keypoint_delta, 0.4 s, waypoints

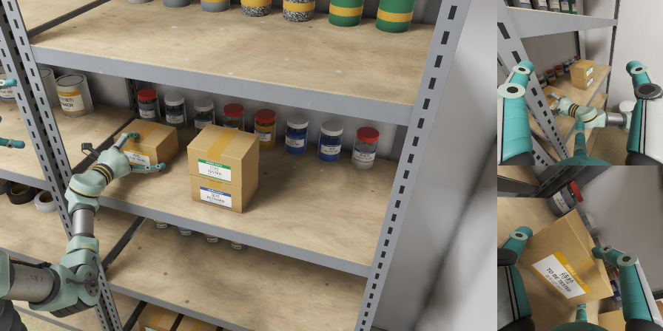R -337 709 1040, 35 4 94, 82 -50 -28, 125, tips 0 -83 144, 20 17 147, -87 54 134. L -534 477 814, 98 7 19, 20 -42 -88, 142, tips 0 82 147, 71 -41 147, -71 -41 147. Camera 780, 0 60 80, 100 0 0

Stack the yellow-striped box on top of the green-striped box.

R528421503513491496488506504t501529506i468476477m538479517 L500500500500500500500500500
